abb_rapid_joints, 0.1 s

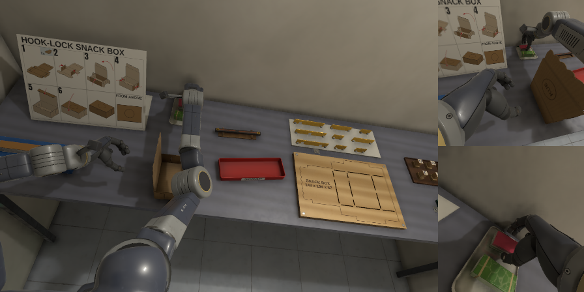R joints 30 72 -43 27 41 -42 2, 773 -427 36, 23 -2 -97, 95 -23 23, 51, tips 15 14 125, 24 79 126, 6 80 125, -10 40 66, -21 39 59. L joints 9 85 -87 94 54 -57 97, 468 -170 118, -14 -57 -81, -99 15 6, 50, tips 15 -14 125, 24 -79 126, 6 -80 125, -10 -41 66, -21 -39 60. Torso joints 474. Base. Camera -6 -263 884, 52 -24 -82, -21 -97 15
T_ROB_R: MoveAbsJ [29.8,71.9,-42.8,27.0,40.5,-42.0,2.5], vmax, fine, tool0;
T_ROB_R: g_MoveTo 50.8;
T_ROB_R: Set_thumb [14.7,13.7,124.5];
T_ROB_R: Set_index [24.0,79.4,125.6];
T_ROB_R: Set_middle [6.3,79.5,125.2];
T_ROB_R: Set_ring [-9.6,40.1,66.2];
T_ROB_R: Set_little [-21.4,38.9,59.5];
T_ROB_L: MoveAbsJ [9.3,84.5,-86.7,93.9,53.7,-56.7,97.5], vmax, fine, tool0;
T_ROB_L: g_MoveTo 50.1;
T_ROB_L: Set_thumb [15.3,-14.3,124.8];
T_ROB_L: Set_index [23.5,-79.1,125.6];
T_ROB_L: Set_middle [6.1,-79.7,125.5];
T_ROB_L: Set_ring [-9.8,-40.6,65.8];
T_ROB_L: Set_little [-21.1,-39.0,59.7];
Set_torso [473.7];
Set_base [0.0,0.0,0.0];

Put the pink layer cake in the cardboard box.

T_ROB_R: MoveAbsJ [29.5,71.1,-42.6,26.0,40.6,-40.6,1.9], vmax, fine, tool0;
T_ROB_R: g_MoveTo 50.9;
T_ROB_R: Set_thumb [14.6,13.6,124.4];
T_ROB_R: Set_index [23.3,78.8,125.4];
T_ROB_R: Set_middle [6.3,78.9,125.3];
T_ROB_R: Set_ring [-9.7,40.2,65.5];
T_ROB_R: Set_little [-21.1,39.0,59.3];
T_ROB_L: Set_thumb [15.4,-14.5,124.8];
T_ROB_L: Set_index [23.5,-79.2,125.7];
T_ROB_L: Set_middle [6.1,-79.7,125.4];
T_ROB_L: Set_ring [-9.9,-40.7,65.8];
T_ROB_L: Set_little [-20.8,-39.0,59.7];
Set_base [-0.1,0.0,0.0];
